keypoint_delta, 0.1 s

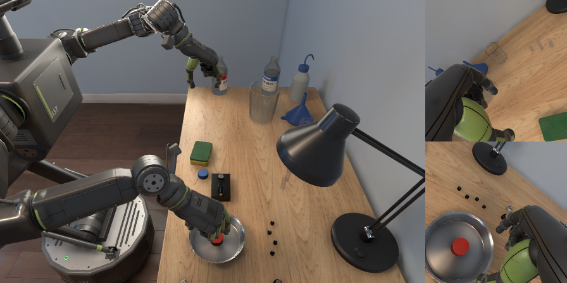R -16 604 346, 1 100 0, 99 -1 -16, 47, tips 15 4 124, 15 89 125, 6 44 74, -10 40 66, -22 39 60. L -27 445 737, 0 100 1, -100 0 -3, 39, tips 15 -9 124, 16 -82 125, 6 -44 74, -10 -40 66, -22 -39 59. Camera 728, -1 68 73, 100 1 0

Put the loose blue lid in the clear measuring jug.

R486476479495498508501500493t500500500i500500500m500500500r500500499l500500500 L496543475516500497482500499t501483498i501517498m500500498r500500498l501500498
